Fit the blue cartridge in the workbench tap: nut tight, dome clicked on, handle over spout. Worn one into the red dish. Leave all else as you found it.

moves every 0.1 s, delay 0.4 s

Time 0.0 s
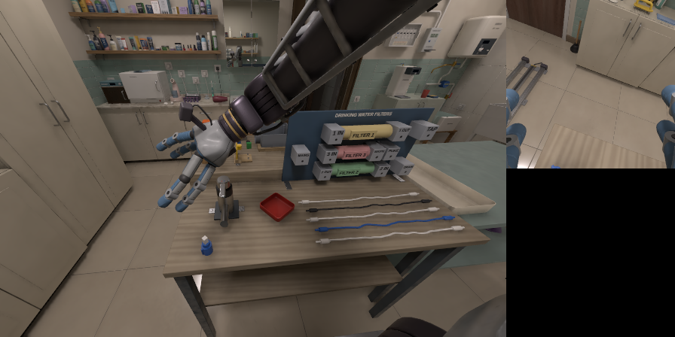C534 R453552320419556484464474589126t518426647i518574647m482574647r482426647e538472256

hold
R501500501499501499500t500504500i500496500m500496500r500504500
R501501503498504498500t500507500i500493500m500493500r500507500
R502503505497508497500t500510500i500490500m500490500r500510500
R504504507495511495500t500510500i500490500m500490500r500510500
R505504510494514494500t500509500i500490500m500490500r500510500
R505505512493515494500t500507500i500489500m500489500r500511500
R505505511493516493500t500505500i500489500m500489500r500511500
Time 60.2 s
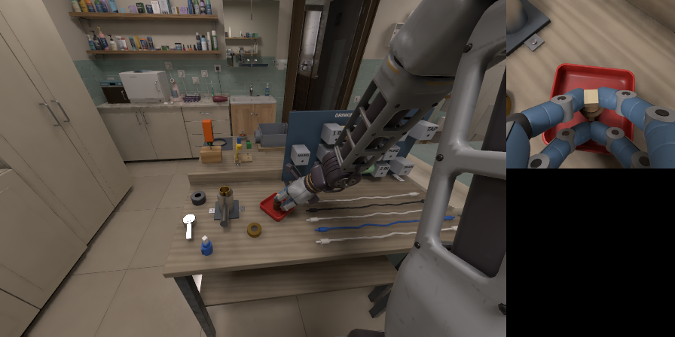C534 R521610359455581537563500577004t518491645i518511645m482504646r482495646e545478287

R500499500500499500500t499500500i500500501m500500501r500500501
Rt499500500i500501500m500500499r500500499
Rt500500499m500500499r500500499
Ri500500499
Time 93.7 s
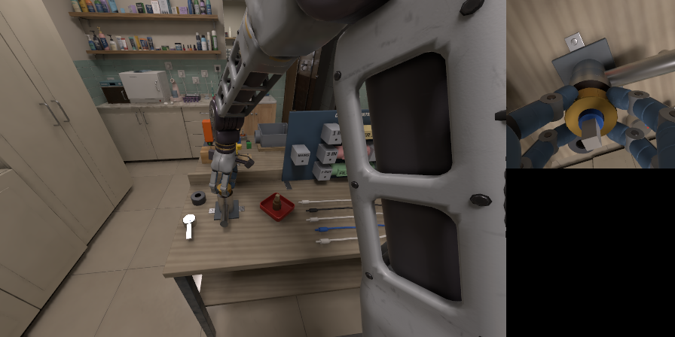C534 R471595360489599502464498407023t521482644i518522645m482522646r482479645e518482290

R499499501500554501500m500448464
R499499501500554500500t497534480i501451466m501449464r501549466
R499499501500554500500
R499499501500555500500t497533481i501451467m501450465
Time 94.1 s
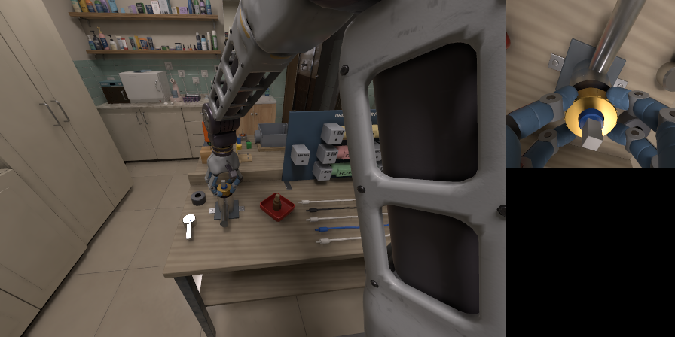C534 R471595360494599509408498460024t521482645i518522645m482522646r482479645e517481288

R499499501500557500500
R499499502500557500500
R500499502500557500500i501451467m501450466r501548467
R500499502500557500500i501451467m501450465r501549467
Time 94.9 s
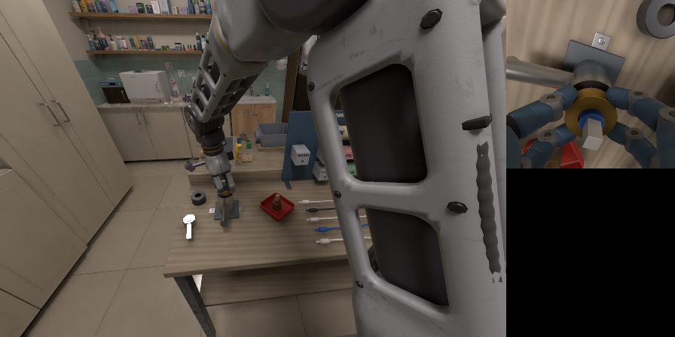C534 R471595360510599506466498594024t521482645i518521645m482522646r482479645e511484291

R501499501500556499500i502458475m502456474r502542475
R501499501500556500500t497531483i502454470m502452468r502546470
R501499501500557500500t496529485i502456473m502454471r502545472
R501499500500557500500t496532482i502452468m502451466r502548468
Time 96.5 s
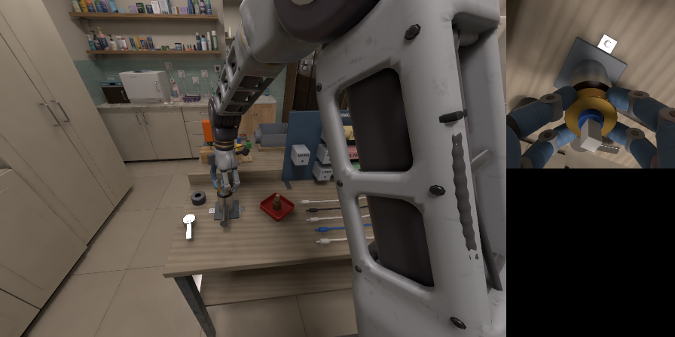C534 R471595360492599492558498419025t520481645i518522645m482522646r482479645e516485295

Rr500500499
Rt499500499i500499499m500500499r500500499
R500500500499499500500t499499499i500500499m500500499r500499499
R500500500500483500500t499494500i500505500m500504500r500495500
R500500500500461500500t499491501i500507500m500506500r500494500
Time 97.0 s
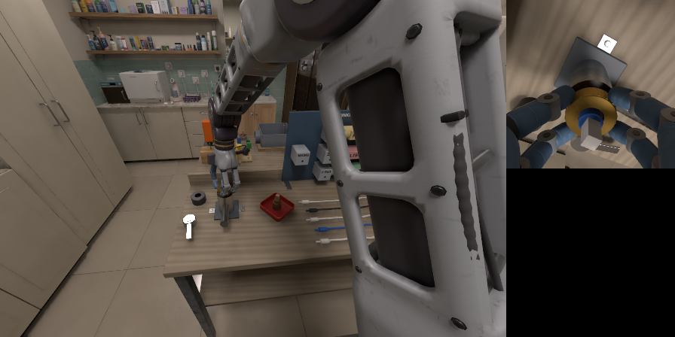C534 R471595360492599492558498419029t521479646i518524646m482525647r482477647e516485295

R499500500500448500500t498491501m500506500r500494500
R499501500500444500500t499496501i500503501m500503500r500497501
R499500500500444500500
R499500500500444500500
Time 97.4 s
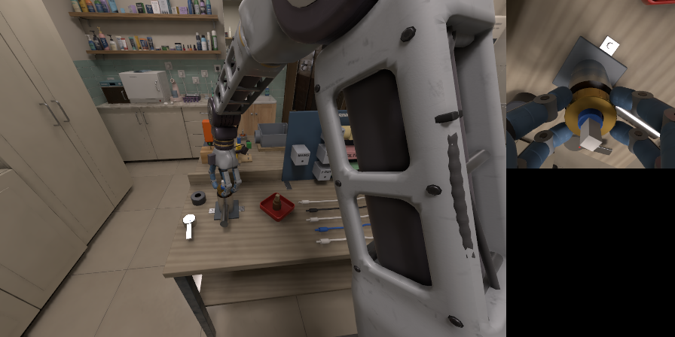C534 R471595360494599490571498430035t520475645i518527646m482527646r482473646e515485295

R499500499500444500500
R499500500500444500500
R499500500500444500500
R500500499500444500500
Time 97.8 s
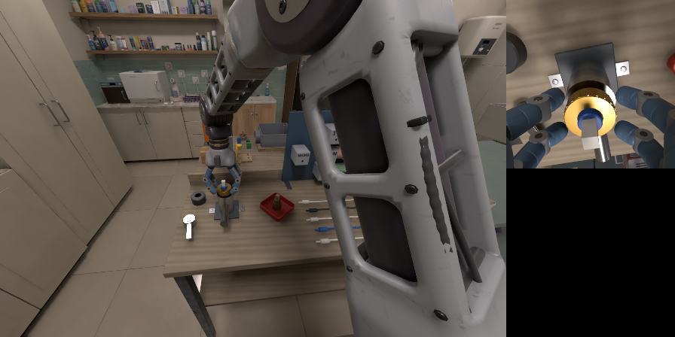C534 R471595360503599488600498505046t519469646i518531647m482531646r482469647e512487297

R500500499500444500500
R500500499500444500500
R500500499500444500500
R501500499500444500500
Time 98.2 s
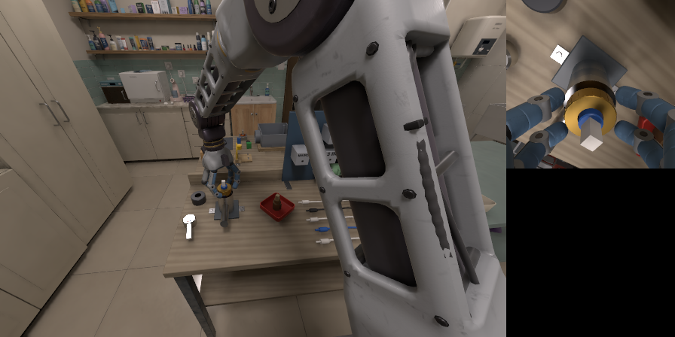C534 R471595360511599494564498577045t519469646i518531647m482531646r482469647e510487296

R500500500500444500500
R500499500500443500500
R500499500500443501500
R501500499500444500500
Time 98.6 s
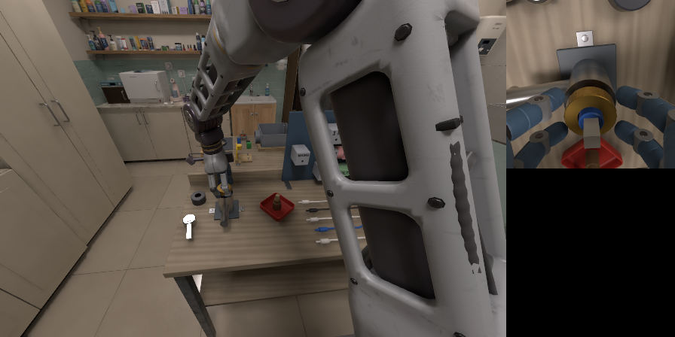C534 R471595360512599504486498599045t519469646i518531647m482531646r482469647e511485293

R502500500500445500500
R501500500500446500500
R501500500500446500500
R500500500500446500500
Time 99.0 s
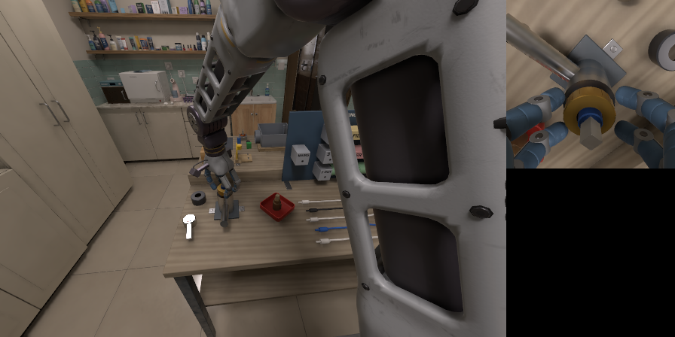C534 R471595360505599511417498556045t519469646i518531647m482531646r482469647e513483289

R501500501500446500500
R501500501500446500500
R500500501501446500500
R500500501500446500500
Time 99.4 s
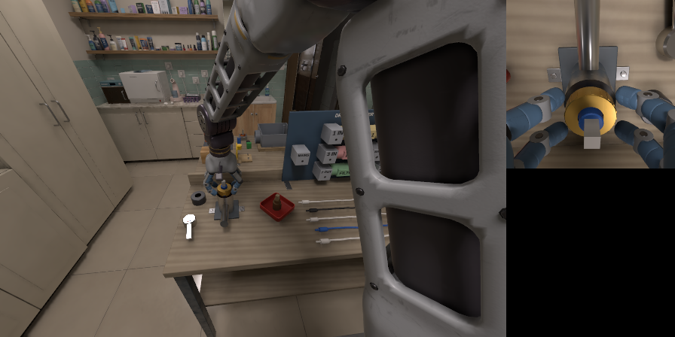C534 R471595360495599511402498479045t519469646i518531647m482531646r482469647e516481287

R500500500500446500500
R500501500500445500500
R500500501500453500500
R500500501500474500500
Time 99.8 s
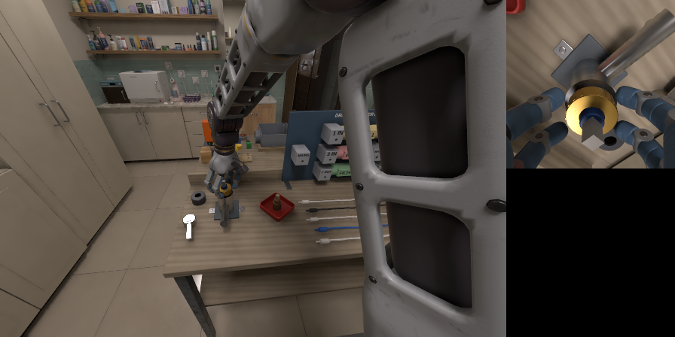C534 R471595360489599504447498415045t519469646i518531647m482531646r482469647e518482289

hold
R500500499500499500500
hold
hold
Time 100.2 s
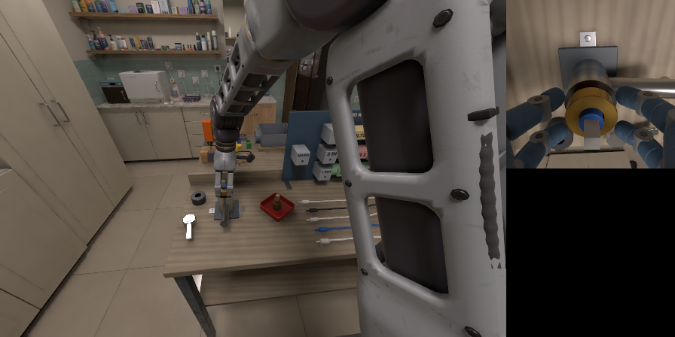C534 R471595360489599496515497401045t519469646i518531647m482531646r482469647e517484293

Rt500502500i500497500m500498500r500503500
R500500500500501500500t500506500i500494500m500494500r500507500
Rt500509500i500490500m500491500r500510500
Rt500510500i500493500m500489500r500506500
Rt500504500i500495500m500496500r500506500
Rt500507498i500487496m500489497r500513496
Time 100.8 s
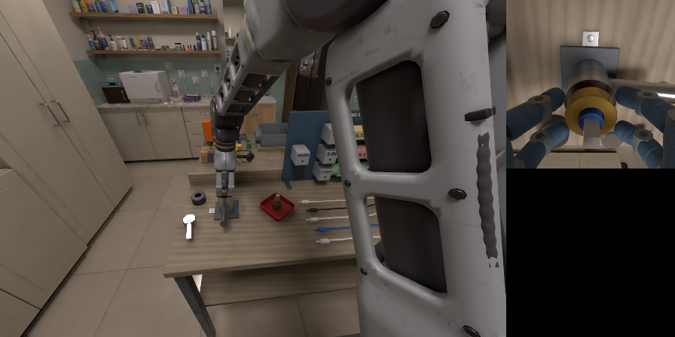C534 R471595360489599496517497401043t519470646i518530647m482530646r482470647e517484293

Rt500524489i500464482m500466483r500536482
R500501500500504500500t500538477i500447463m500449465r500552463
R500500500500521500500t499539476i500447461m500448463r500553461
R500499500500540500500t498532483i500453471m500455473r500547470
R500499500500550500500t498527487i500457476m500460478r500542476
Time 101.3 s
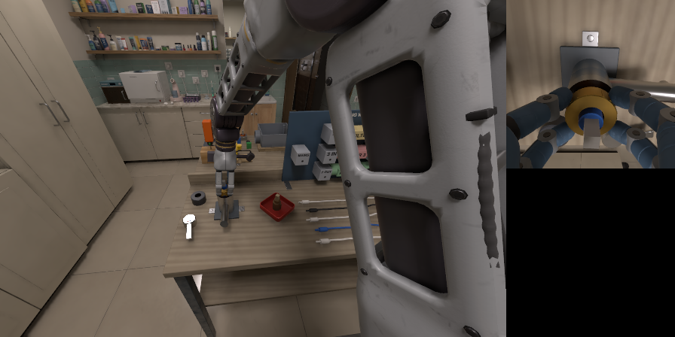C534 R471595360489599496516497401032t519477647i518524647m482524647r482477647e517484293

R500499499500551500500
R500499500500551500500t498529485i500455473m500457475r500544473
R500499500500552500500
R499499500500552500500t498531483i500453470m500455472r500546470
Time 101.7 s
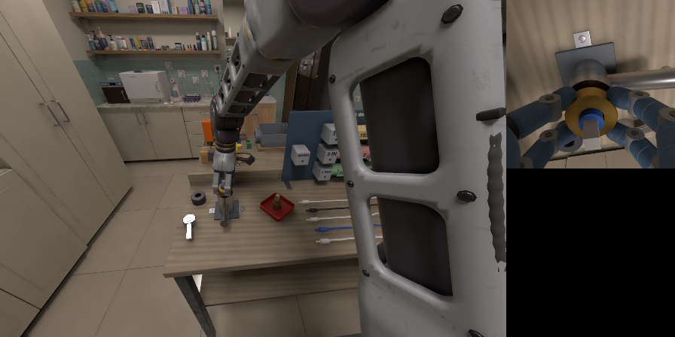C534 R471595360488599499486497401026t520480645i518522646m482521645r482480646e517483292

R499499500500552500500t498535480i500449465m500451467r500550465
R499499500500552500500t498538476i500446459m500447461r500553459
R499499500500552500500
R499499500500552500500
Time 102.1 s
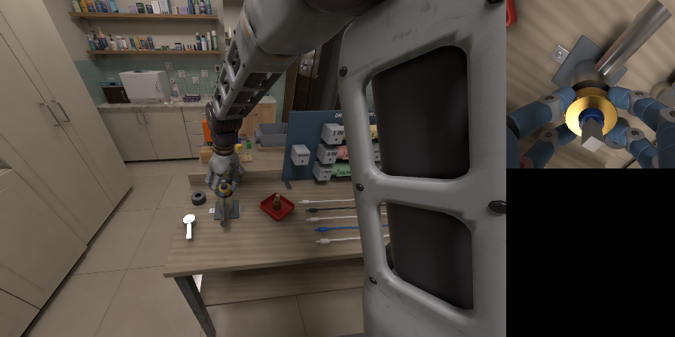C534 R471595360491599507422498438026t520480645i518522646m482522645r482479646e517482288

R499499501500552500500
R499499501500552500500
R499499501500551500500
R499500501500551500500
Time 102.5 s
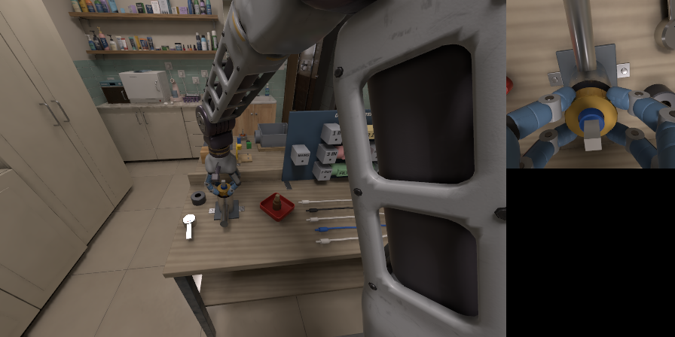C534 R471595360499599511400498509026t520480645i518522646m482521645r482480646e516482288

R499500501500552500500
R500500501500552500500
R500500501500552500500
R500500502500552500500
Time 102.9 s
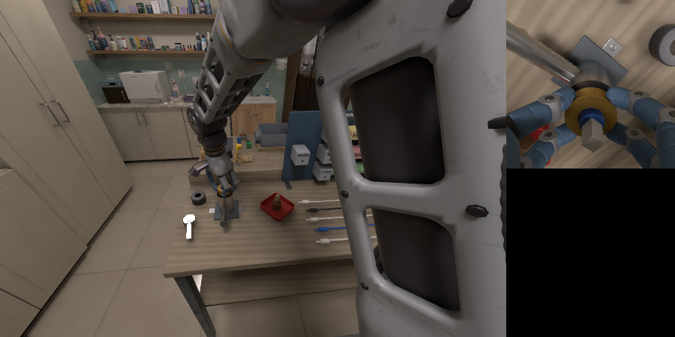C534 R471595360507599509434498575026t520480645i518522646m482521645r482479646e513483289

R500500502500551500500
R500500501500547500500
R501500501499542500500
R501499501500533500500
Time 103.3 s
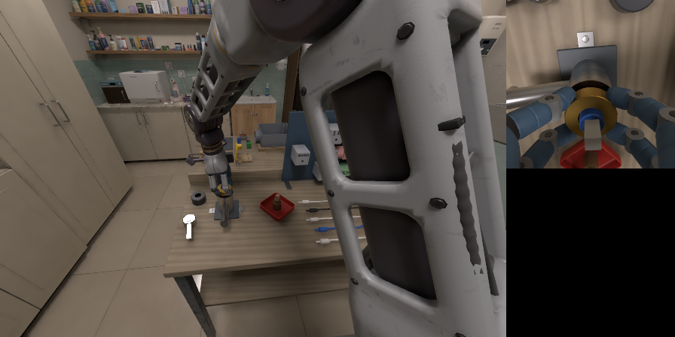C534 R471595360512599502504498600026t520480645i518522646m482521645r482479646e510485293

R501499501500524500500
R501500501500513500500
hold
hold
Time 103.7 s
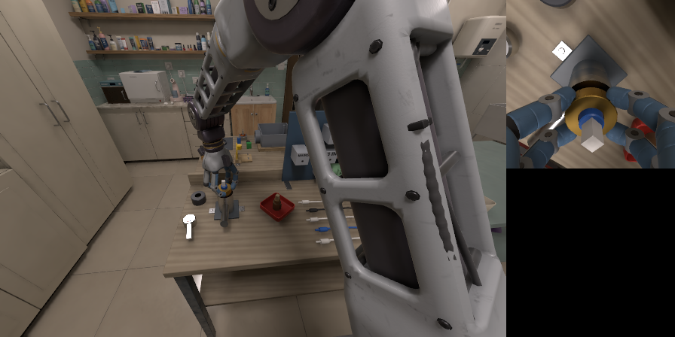C534 R471595360510599494567498574026t520480645i518522646m482521645r482479646e510487296

R501499501500511501500i501446460m501448462r501553459
R501499501500523501500
R501499501500528500500
R501499501500529500500
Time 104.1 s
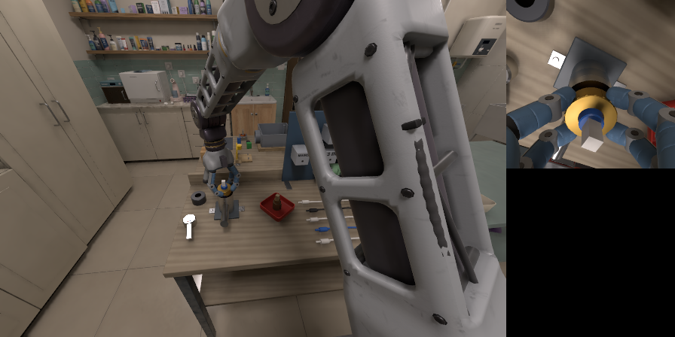C534 R471595360509599492582497557026t520480645i518522646m482521645r482479646e510487297

R501499501500532500500
R501499501500533500500i501446460m501448462r501553459
R501499501500522500500i501446460m501448462r501553459
Ri501446460m501448462r501553459
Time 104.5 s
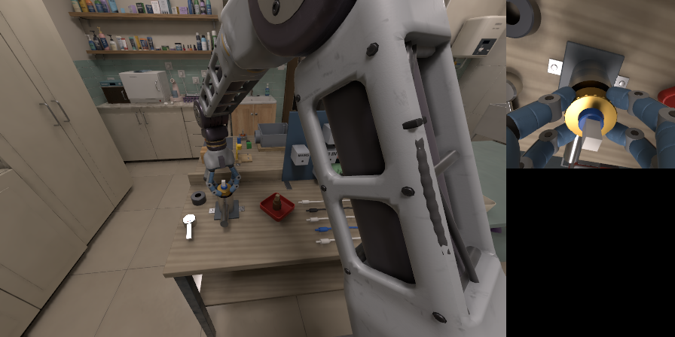C534 R471595360506599490594497533026t520480645i518522646m482521645r482479646e511487297

Ri501446460m501448462r501553459
R501499500500500501500i501446460m501448462r501553459
Ri501446460m501448462r501553459
Ri501446460m501448462r501553459
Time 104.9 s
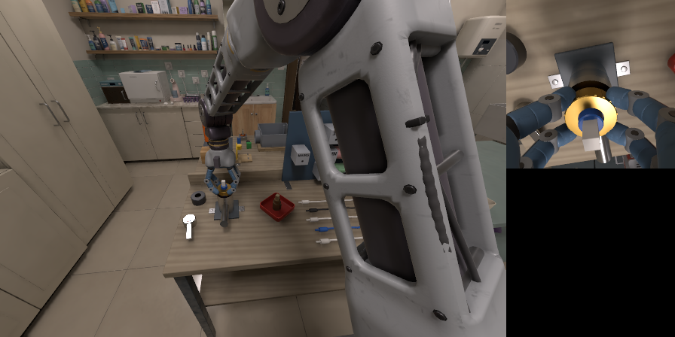C534 R471595360502599488600497492026t520480645i518522646m482521645r482479646e512487297

R501499501500502500500i502446460m502448462r501553459
R501499501500511500500i502446460m502448462r502553459
R501499500500521500500i502446460m502448462r502553459
R501499500500527500500i502446460m502448462r502553459
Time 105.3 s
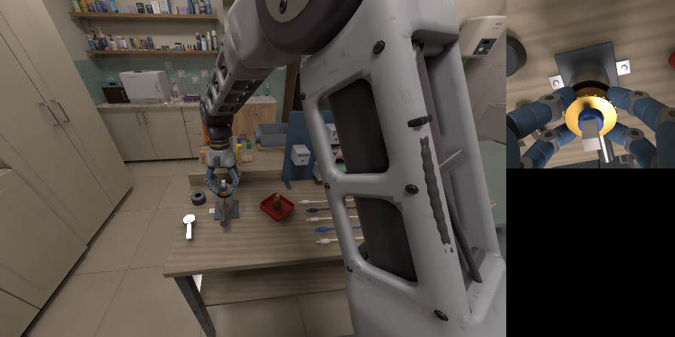C534 R471595360501599488600498491026t520480645i518522646m482521645r482479646e512487297

R501499500500529500500i502446460m502448462r502553459
R501499500500532501500i502446460m502448462r502553459
R501499500500533501500i502446460m502448462r502553459
R501499500500522500500t498536479i502448463m502450465r502551462
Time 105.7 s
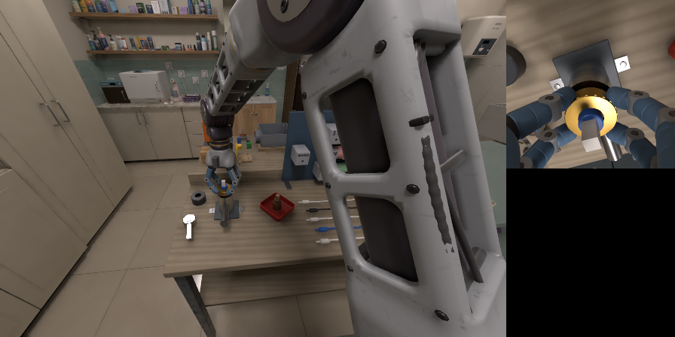C534 R471595360500599488597497475026t520480645i518522646m482521645r482479646e513487297

R501499500500509500500i502448462m502450464r502552461
Rt498538477i502446460m502448462r502553459
Ri502446459m502448461r502553458
Ri502446460m502448462r502553459
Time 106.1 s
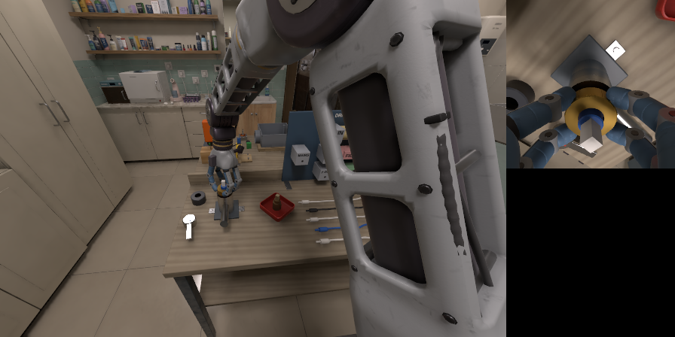C534 R471596360494599490576498435026t520480645i518522646m482521645r482479646e515486296

R500499500500505500500i502446460m502448462r502553459
R501499500500509500500i502446460m502448462r502553459
R501499500500510500500i502446460m502448462r502553459
R501499500500509500500i502446459m502448461r502553458
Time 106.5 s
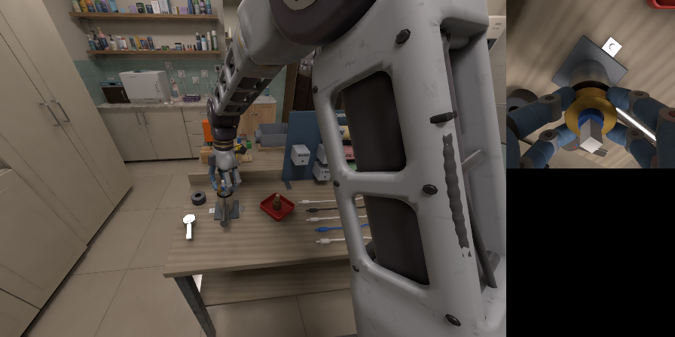C534 R471596360493599490570498429026t520480645i518522646m482521645r482479646e515486296

Ri502446460m502448462r502553459
Ri502446460m502448462r502553459
Ri502446460m502448462r502553459
Ri502446459m502448461r502553458
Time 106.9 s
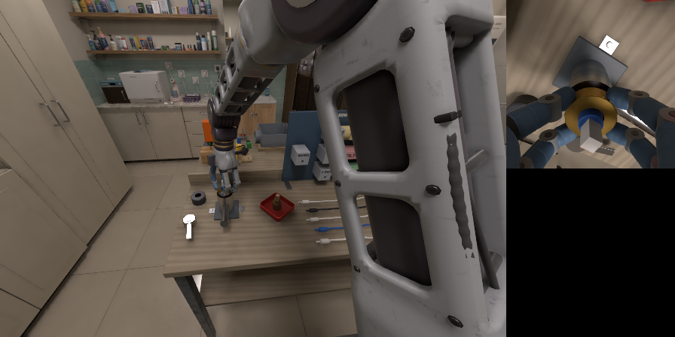C534 R471596360493599491562498422025t520480645i518522646m482521645r482479646e515485295

Rt498530484i502455473m502457474r502545472
R500499500500502500500t499511496i501482494m501483494r501518494
Rt500499500i500500501m500500501r500500501
hold
Ri500500499m500499500r500500499
Rt500500499i500500499m500499499r500500499
R501500500500497500500t500498500i500502499m500501499r500499499
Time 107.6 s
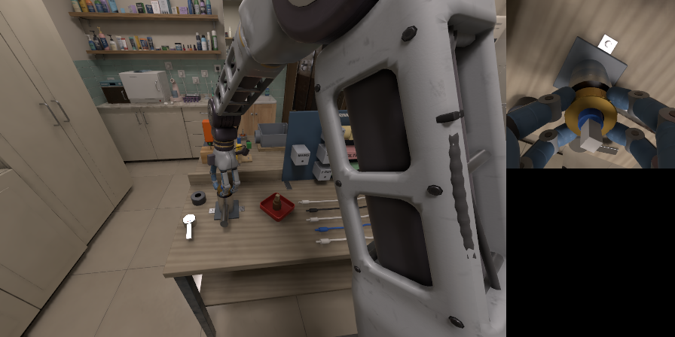C534 R471595360492599491559498420027t520479645i518522646m482522645r482479646e515485295

R500500500500478500500t499494500i500505499m500505499r500493499
R500500501500457500500t499492501i500506500m500507500r500492499
R499500501500447500500t499494501m500507501
R499500500500445500500t499498501i500502501m500503501r500498500
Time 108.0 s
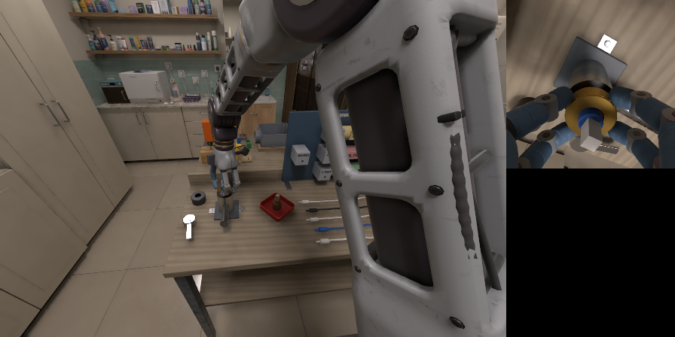C534 R471595360492599491559498419032t520477645i518525646m482524646r482476647e515485295

R499500499500445500500r500500501
R499501499500445500500r500501501
R499500500500445500500
R499500500500446500500
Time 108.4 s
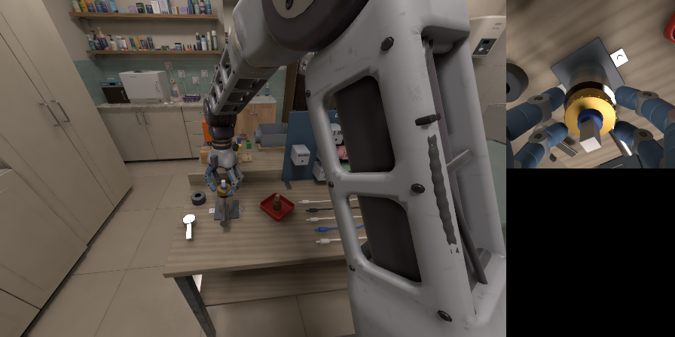C534 R471595360499599488595497469045t519469646i518530646m482531646r482469646e514487297

R499500499500446500500
R500500499500445500500
R500500500500445500500
R500500499500449500500
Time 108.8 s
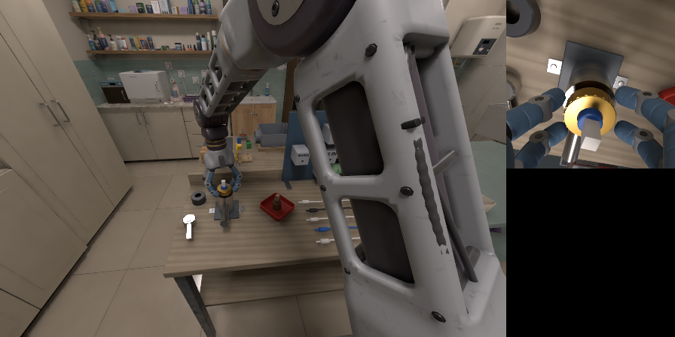C534 R471595360508599491588498548045t518470647i518530647m482531646r482469647e511488297

R500500499500468500500
R500499500500488500500
hold
R500500500
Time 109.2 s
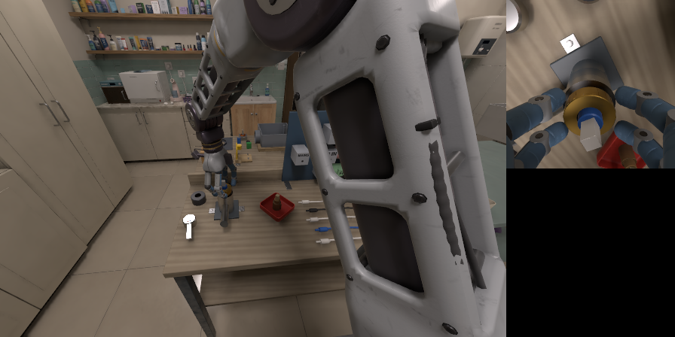C534 R471595360512599499526498596044t518470647i518530647m482531646r482469647e510486295

Rt500502500i500498500m500499500r500502500
Rt500505500i500495500m500495500r500505500
R500500500500501500500t500508500i500491500m500492500r500509500
Rt500507500i500490500m500489500r500510500
Rt500499500i500495500m500496500r500505500
Rt500502499i500498499m500499500r500502499
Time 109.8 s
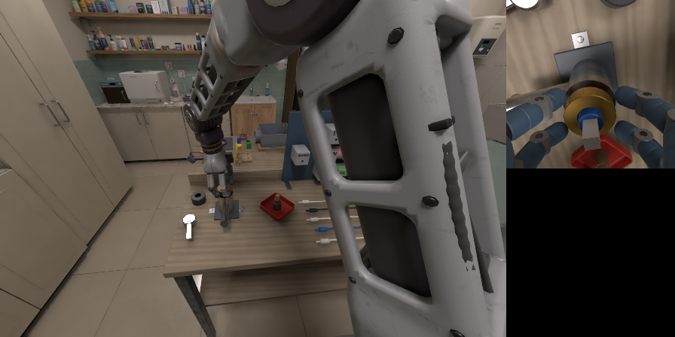C534 R471595360512599501507498600044t518470647i518530647m482531646r482470647e510486293

Rt500519493i500475490m500477491r500525490
Rt500534484i500456475m500457476r500545474
R500500500500502500500t500539478i500449465m500451467r500551465
R500499500500508500500t499537479i500450466r500550466
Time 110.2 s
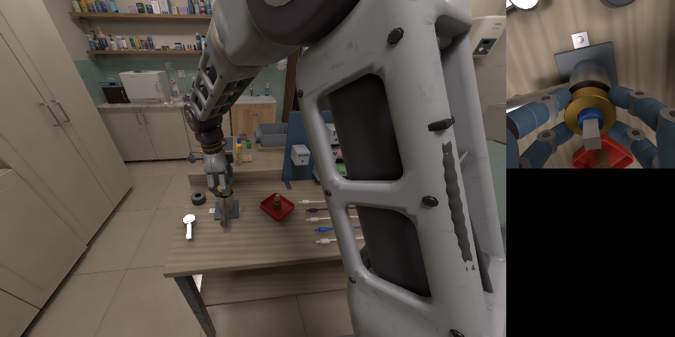C534 R471595360512599501508498600034t518474647i518524647m482524647r482476647e510486293

R500499501500516500500t499535480m500453469
R500499501500527500500t498538477i500447461m500450464r500553461
R500499501500535500500t498539476i500446458m500448462r500554458
R500499501500532500500i500446459
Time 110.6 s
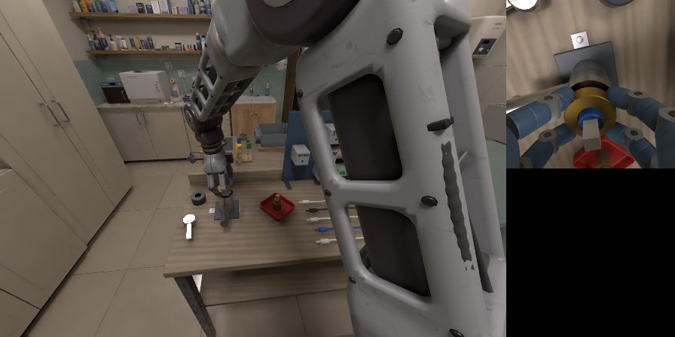C534 R471595360512599501511498599026t520479645i518522646m482521645r482479646e510486293

R501499500500525500500
R501499500499515500500
R501500500499507500500
hold
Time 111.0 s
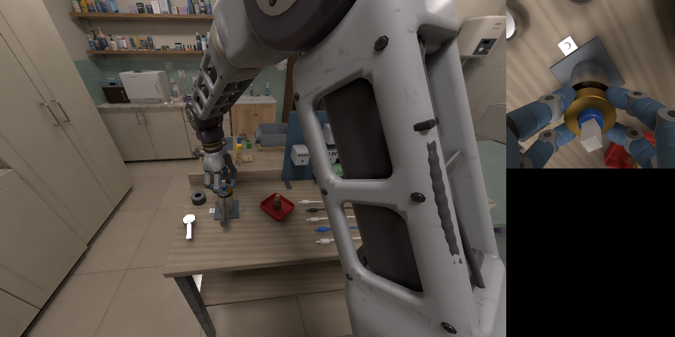C534 R471595360512599497548497588024t520480645i518521646m482521645r482479646e510487295

hold
R500499500t499521491i500468484m500469486r500533484
R500499500499502500500t499500500i500499500m500499500r500501500
Rt500499500i500501500m500500501r500500501
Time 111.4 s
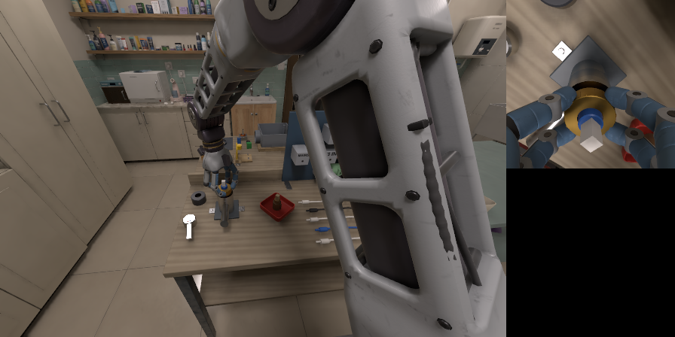C534 R471595360511599495561497579024t520481644i518521646m482521645r482478646e510487296

R501499500r500500499
Rt500501499i500500499m500499499r500501499
R500499499t500500499i500500499m500499499r500501499
R500495499t499497499i500504499m500504499r500497499
R499490500500501501500t498490500i500510500m500509500r500491499
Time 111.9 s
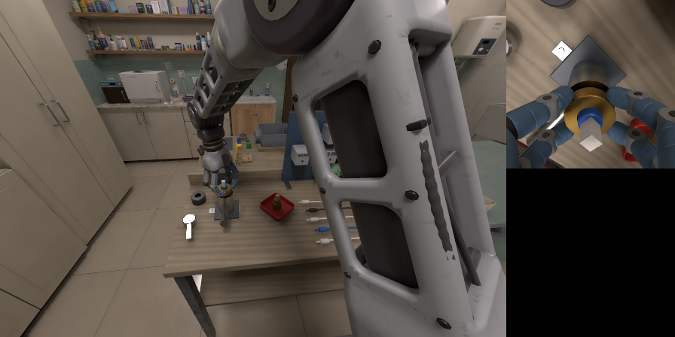C534 R471595360511599495561497579029t521478645i518523646m482523646r482475647e510487296

R493485503501504501500t498484501i500515500m500514500r500486499
R487483506501508501500t499486502i500514501m500513501r500488500
R479487508501513501500t499493502i500508501
R474495511502516501500r500497501
